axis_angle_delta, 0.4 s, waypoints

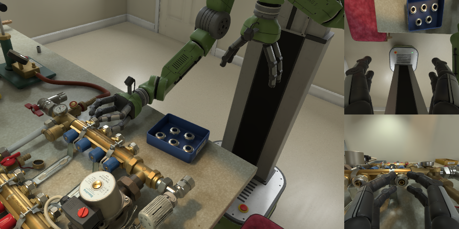R 629 -232 829, 100 0 0, 0 -100 0, 22, tips 18 -19 147, 18 19 147, -18 19 146, -18 -19 147. L 316 41 986, 0 0 -100, 0 -100 0, 126, tips 18 74 147, 18 -74 147, -18 -74 147, -18 74 147. Camera 1016 291 1338, -66 -46 -60, -63 77 9

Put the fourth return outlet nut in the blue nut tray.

right position: -0.1 0.0 0.0; rotation: 1.00 0.00 0.00 47.4; thumb: 0.0 -0.1 0.0; index: 0.0 0.1 0.0; middle: 0.0 0.0 0.0; ring: 0.0 0.0 0.0
left position: 0.0 0.0 0.0; rotation: -0.16 -0.98 -0.11 0.1
